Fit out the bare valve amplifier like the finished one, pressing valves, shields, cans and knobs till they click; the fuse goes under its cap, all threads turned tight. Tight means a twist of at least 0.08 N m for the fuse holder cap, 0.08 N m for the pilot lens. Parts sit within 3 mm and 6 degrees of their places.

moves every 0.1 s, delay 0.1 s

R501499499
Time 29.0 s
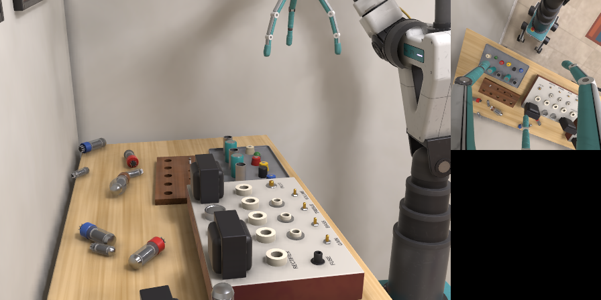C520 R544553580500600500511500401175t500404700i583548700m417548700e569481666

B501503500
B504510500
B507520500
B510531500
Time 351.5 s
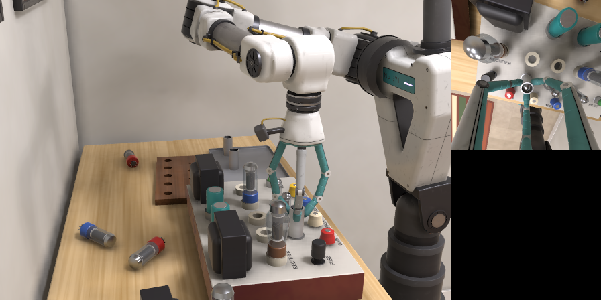C520 R534614480498600500510500599020t500486696i514510698m486510698e492534557

hold
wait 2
R501508500
R501503500
R501500500
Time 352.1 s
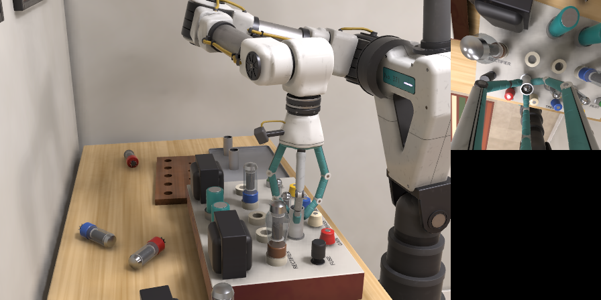C520 R534614480499600500510500599020t500486695i514510698m486509698e491534556

R501497500
R501497500
R501497500
hold
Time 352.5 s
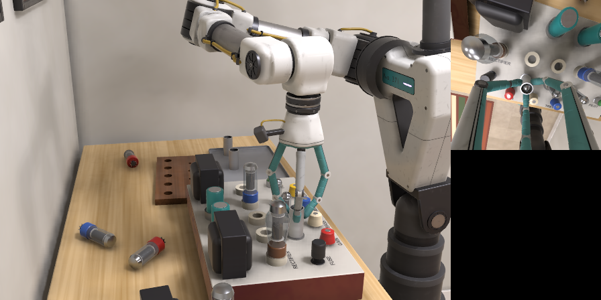C520 R534614480499600501510499600020t500486696i514510698m485509698e492534556

hold
R501498500t500524491i468480485m533481485
R501499499t500501500i500500501m500500501
Rt500499500i501500500
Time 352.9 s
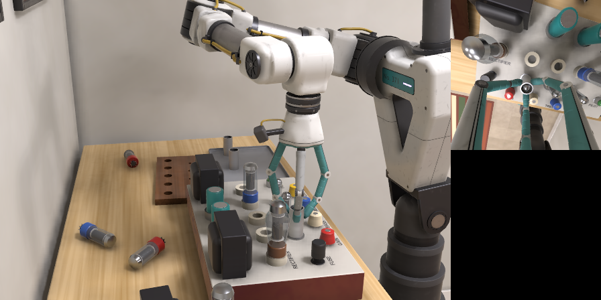C520 R534614480499600501510499600021t500485696i514510699m485509699e492534557

R501500499t500499499i501501499m499500499
Rt500499499i501500499m499500499
R502500498t500498499i501501499m499501499
Rt500491502i507503501m493504500
Rt500489503i507503501m492504500
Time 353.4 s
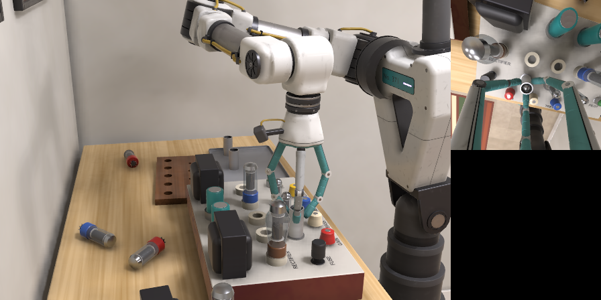C520 R534614480499600501510499600027t500482696i517512698m482511699e492534557

Rt500493503i506502501m494503501
hold
Rt500500501i502500500
hold
R501497499i499499500m501499500
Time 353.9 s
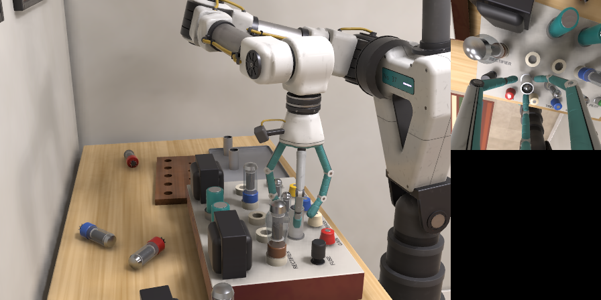C520 R534614480499600501510499600044t500472699i524514699m475515700e492534556

R501492499t500505499i493496499m507496499
R501483499t500502500i499499500m502499500
R501472499t500503499i497498499m504498499
R499466510t500499501i502501501m499501501
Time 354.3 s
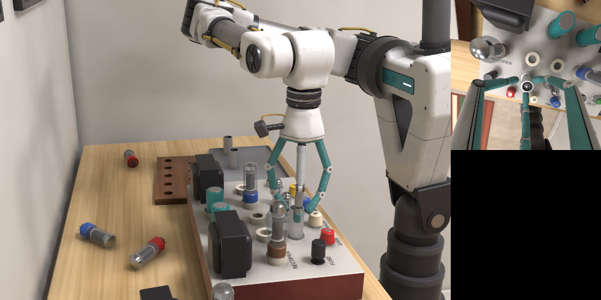C520 R534610480499600501510500600037t500475699i521512699m479512699e492533556

R495465529
R490471550500501500500i501501501
R486480564e501498573
R485489571e505503581
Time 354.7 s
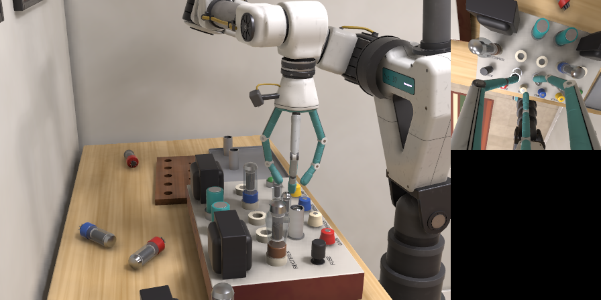C520 R531599491498600500511500599039t500474700i522513700m478513700e492528567

R485495573501501499500
R486499573501502499500
R486501573
R485503573
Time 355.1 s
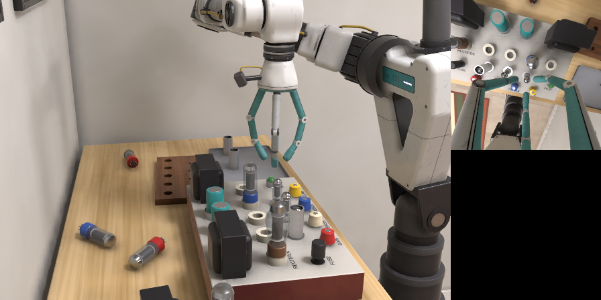C520 R526598517499600500512500599039t500474700i522513700m478513700e495531596

R485504573501501500500
R486506572e548526584
R486507572501502500500e557525580
R486508572e565527574
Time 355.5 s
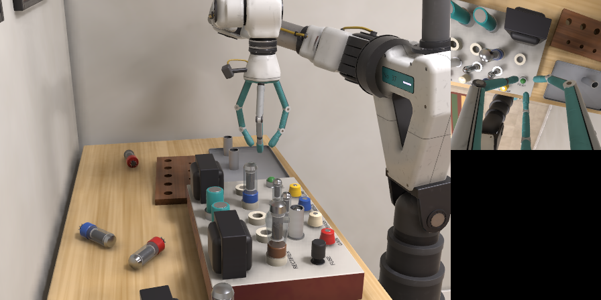C520 R521599539500600499513501599039t500474700i522513700m478513700e507539626

R485509572e570529567
R485511572501501500500
R485513572
R486515571501502500500
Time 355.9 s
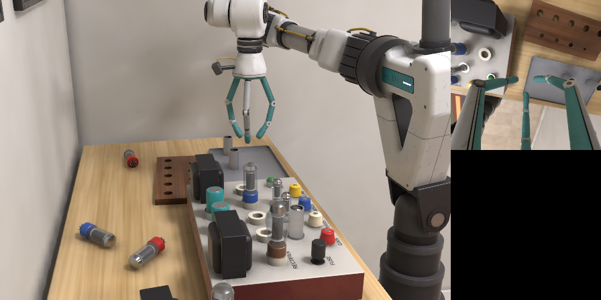C520 R514603568500600499515501599039t500474700i522513700m478513700e531549650

R486518570
R487522568
R487527564501501500500e562516519
R490528551e548514512
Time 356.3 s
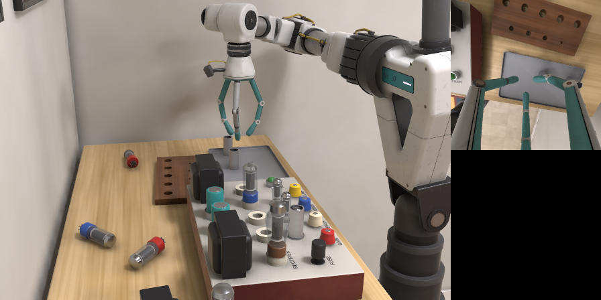C520 R509610593500600499517501599039t500474700i522513700m478513700e556556662

R494526533
R497518516
R499510506
R500503501
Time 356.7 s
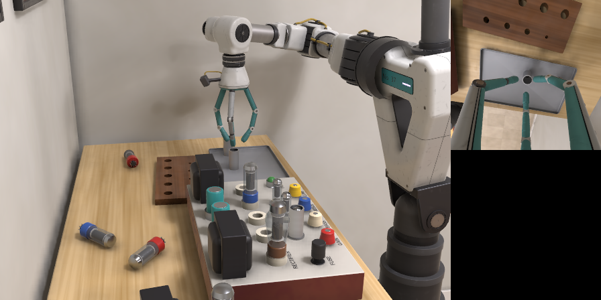C520 R507619604501600500517500599039t500474700i522513700m478513700e569560665

hold
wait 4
R501498498
hold
hold
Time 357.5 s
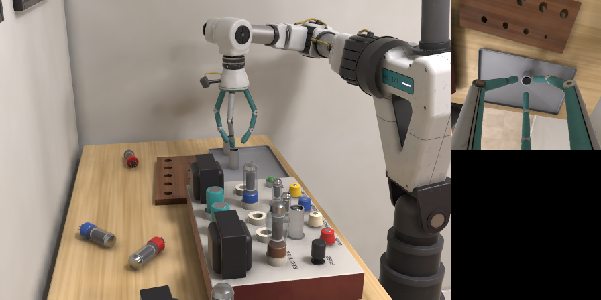C520 R506620605500600500517500599039t500474700i522513700m478513700e569560665

hold
R501504499t500501500m501499500
R501509499500501501500
R501516499
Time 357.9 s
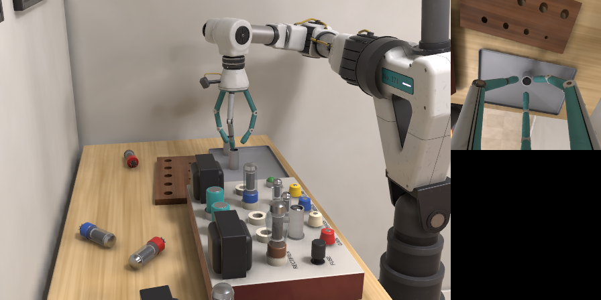C520 R506620604500600500517500599038t500475700i522513700m478513700e569560665

R501519499
R501518499
R501513499
R501507499
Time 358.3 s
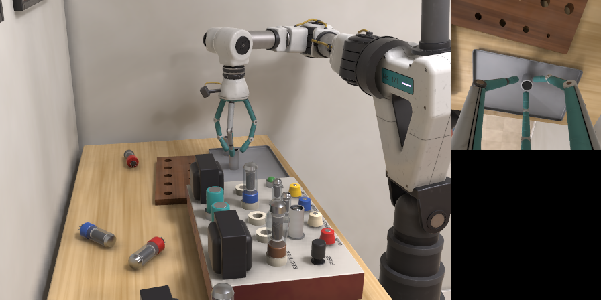C520 R506627604500600500518500598037t500475700i522513700m479512700e570560666

hold
hold
hold
Rt500504500i497498500m503498500
Rt500506500i495497500m505497500
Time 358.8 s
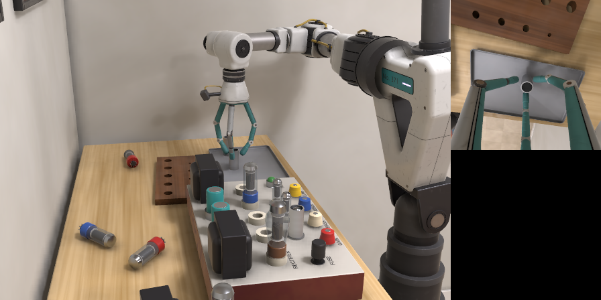C520 R506628604500600500518500598037t500475700i522513700m479512700e570560666

Rt500506500m505497500
Rt500506500i495497500m505497500
Rt500506500i495497500m505497500
Rt500502499i498499499m503498499
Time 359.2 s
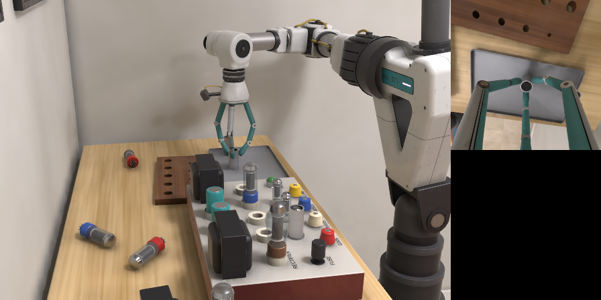C520 R506628604500600500518500598025t500482700i517510700m484509700e570560666

Rt500506497i492495496m509495496
Rt500511495i485491494m516491493
R501498499t500514495i482490493m519489492
R501494499
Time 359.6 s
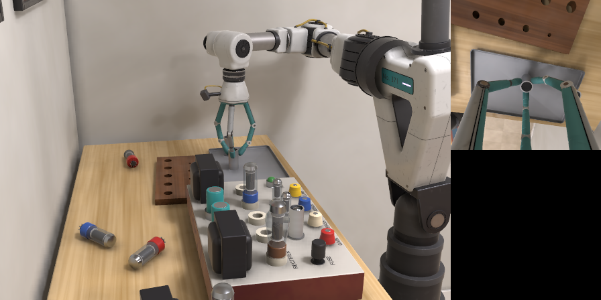C520 R506628604500600500518500598022t500484699i517509699m485509699e570560666

R501487499i482490493
R502474496
R503463490500499500500
R507458476
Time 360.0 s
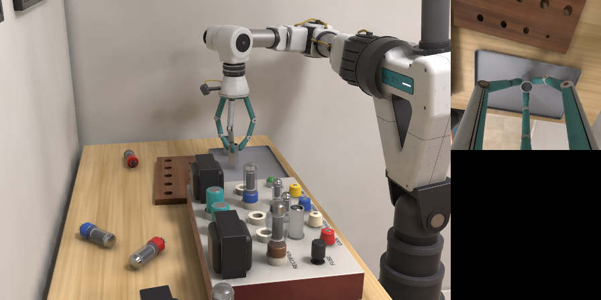C520 R506625604500600500518500598022t500484699i516509699m485509699e570560666

R510458462
R512462451
R513467445
R515472442500499499500e446485481
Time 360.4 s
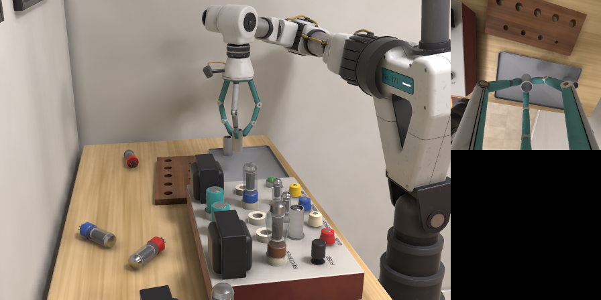C520 R509609591499600500517500599022t500484699i516509699m485509699e559557663

R515475440
R516478440
R516480439
R516481438
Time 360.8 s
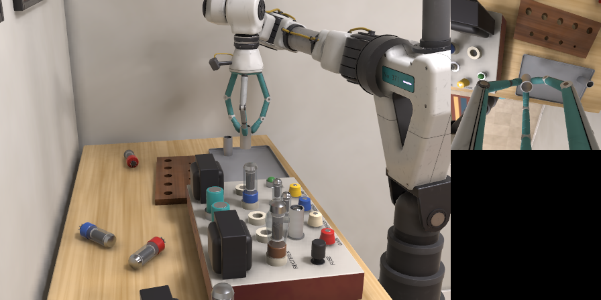C520 R514601570500600500516500599022t500484699i516509699m485509699e537552654

R516482438500499500500
R516484438
R516485438499499500500
R516487437
